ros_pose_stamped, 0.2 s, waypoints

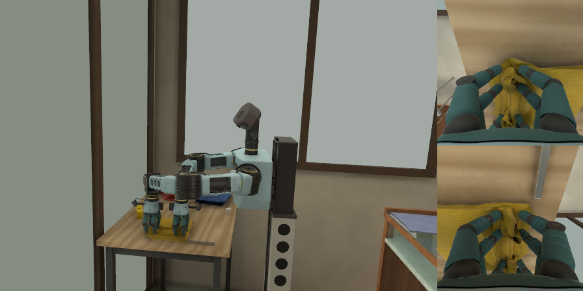R 353 173 834, 0 0 -100, 5 100 0, 26, tips 19 -21 131, 19 21 130, -19 21 131, -19 -20 131. L 482 167 834, 0 0 -100, -5 -100 0, 25, tips 18 21 131, 19 -20 131, -19 -21 131, -19 20 131. Base. Camera 144 1573 1450, 4 -99 -16, -100 -5 4
right_pose: {position: {x: 0.3528, y: 0.1728, z: 0.8336}, orientation: {x: 0.027, y: 1.000, z: 0.002, w: 0.001}}
right_gripper: {position: 0.0263}
right_thumb: {thumb_x: 0.0185, thumb_y: -0.0214, thumb_z: 0.1310}
right_index: {index_x: 0.0186, index_y: 0.0211, index_z: 0.1303}
right_middle: {middle_x: -0.0186, middle_y: 0.0212, middle_z: 0.1306}
right_ring: {ring_x: -0.0186, ring_y: -0.0200, ring_z: 0.1307}
left_pose: {position: {x: 0.4824, y: 0.1673, z: 0.8338}, orientation: {x: -1.000, y: 0.024, z: 0.000, w: 0.002}}
left_gripper: {position: 0.0248}
left_thumb: {thumb_x: 0.0183, thumb_y: 0.0209, thumb_z: 0.1310}
left_index: {index_x: 0.0186, index_y: -0.0201, index_z: 0.1308}
left_middle: {middle_x: -0.0186, middle_y: -0.0209, middle_z: 0.1306}
left_ring: {ring_x: -0.0186, ring_y: 0.0202, ring_z: 0.1310}
base: {forward: 0.0000, left: 0.0000, turn_left: 0.000}

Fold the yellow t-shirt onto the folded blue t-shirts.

right_pose: {position: {x: 0.3528, y: 0.1771, z: 0.8330}, orientation: {x: 0.027, y: 1.000, z: 0.001, w: 0.001}}
right_gripper: {position: 0.0352}
right_thumb: {thumb_x: 0.0185, thumb_y: -0.0254, thumb_z: 0.1309}
right_index: {index_x: 0.0186, index_y: 0.0264, index_z: 0.1309}
right_middle: {middle_x: -0.0186, middle_y: 0.0255, middle_z: 0.1311}
right_ring: {ring_x: -0.0186, ring_y: -0.0261, ring_z: 0.1307}
left_pose: {position: {x: 0.4830, y: 0.1716, z: 0.8331}, orientation: {x: -1.000, y: 0.024, z: 0.000, w: 0.002}}
left_gripper: {position: 0.0352}
left_thumb: {thumb_x: 0.0183, thumb_y: 0.0254, thumb_z: 0.1308}
left_index: {index_x: 0.0186, index_y: -0.0253, index_z: 0.1307}
left_middle: {middle_x: -0.0186, middle_y: -0.0257, middle_z: 0.1310}
left_ring: {ring_x: -0.0186, ring_y: 0.0260, ring_z: 0.1307}
base: {forward: 0.0000, left: -0.0001, turn_left: 0.000}
